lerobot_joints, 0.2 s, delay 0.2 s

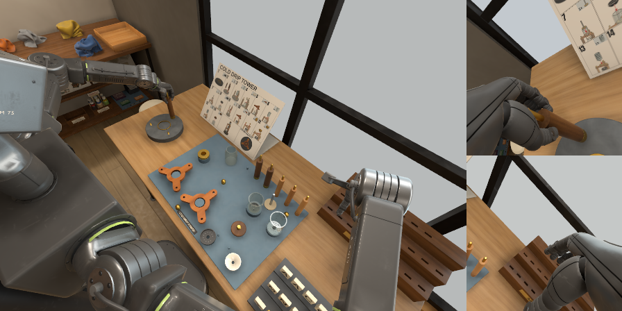R joints 130 80 -117 97 -93 66 -162, 519 -441 335, 0 0 -100, 100 0 0, 81, tips 13 -10 103, 18 89 104, 3 90 105, -11 90 102, -24 88 86. L joints 102 64 -121 88 64 -45 57, 589 418 149, -2 0 -100, -96 -29 1, 18, tips 12 -25 104, 20 -56 105, 5 -56 105, -8 -33 50, -18 -33 45. Torso joints 750. Base. Camera 126 -377 820, 48 39 -78, 65 -76 3
{"right_j1.pos": 130.3, "right_j2.pos": 80.0, "right_j3.pos": -117.4, "right_j4.pos": 97.4, "right_j5.pos": -92.7, "right_j6.pos": 66.1, "right_j7.pos": -162.1, "right_grip.pos": 100, "right_thumb_x.pos": 12.6, "right_thumb_y.pos": -10.4, "right_thumb_z.pos": 103.3, "right_index_x.pos": 17.7, "right_index_y.pos": 89.0, "right_index_z.pos": 104.3, "right_middle_x.pos": 3.3, "right_middle_y.pos": 89.6, "right_middle_z.pos": 105.3, "right_ring_x.pos": -10.5, "right_ring_y.pos": 89.9, "right_ring_z.pos": 102.2, "right_little_x.pos": -23.7, "right_little_y.pos": 87.8, "right_little_z.pos": 85.8, "left_j1.pos": 101.7, "left_j2.pos": 63.8, "left_j3.pos": -121.3, "left_j4.pos": 87.9, "left_j5.pos": 64.1, "left_j6.pos": -44.6, "left_j7.pos": 56.6, "left_grip.pos": 23, "left_thumb_x.pos": 12.5, "left_thumb_y.pos": -25.2, "left_thumb_z.pos": 103.9, "left_index_x.pos": 20.2, "left_index_y.pos": -56.1, "left_index_z.pos": 105.0, "left_middle_x.pos": 4.5, "left_middle_y.pos": -56.0, "left_middle_z.pos": 104.8, "left_ring_x.pos": -7.9, "left_ring_y.pos": -33.5, "left_ring_z.pos": 49.7, "left_little_x.pos": -17.9, "left_little_y.pos": -33.3, "left_little_z.pos": 45.0, "t1.pos": 750.0, "forward.pos": 0.0, "left.pos": 0.0, "turn_left.pos": 0.0}

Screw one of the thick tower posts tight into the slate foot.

{"right_j1.pos": 130.4, "right_j2.pos": 80.1, "right_j3.pos": -117.3, "right_j4.pos": 97.6, "right_j5.pos": -92.8, "right_j6.pos": 66.2, "right_j7.pos": -162.1, "right_grip.pos": 100, "right_thumb_x.pos": 12.5, "right_thumb_y.pos": -10.3, "right_thumb_z.pos": 103.3, "right_index_x.pos": 17.8, "right_index_y.pos": 89.0, "right_index_z.pos": 104.3, "right_middle_x.pos": 3.3, "right_middle_y.pos": 89.6, "right_middle_z.pos": 105.3, "right_ring_x.pos": -10.6, "right_ring_y.pos": 89.9, "right_ring_z.pos": 102.2, "right_little_x.pos": -23.7, "right_little_y.pos": 87.8, "right_little_z.pos": 85.8, "left_j1.pos": 90.2, "left_j2.pos": 64.5, "left_j3.pos": -106.5, "left_j4.pos": 70.3, "left_j5.pos": 117.4, "left_j6.pos": -43.1, "left_j7.pos": -37.3, "left_grip.pos": 4, "left_thumb_x.pos": 14.3, "left_thumb_y.pos": -42.6, "left_thumb_z.pos": 97.8, "left_index_x.pos": 18.7, "left_index_y.pos": -46.4, "left_index_z.pos": 102.8, "left_middle_x.pos": 4.6, "left_middle_y.pos": -46.8, "left_middle_z.pos": 101.5, "left_ring_x.pos": -7.9, "left_ring_y.pos": -34.5, "left_ring_z.pos": 48.2, "left_little_x.pos": -17.9, "left_little_y.pos": -34.3, "left_little_z.pos": 43.2, "t1.pos": 749.9, "forward.pos": 0.1, "left.pos": 0.0, "turn_left.pos": 0.0}
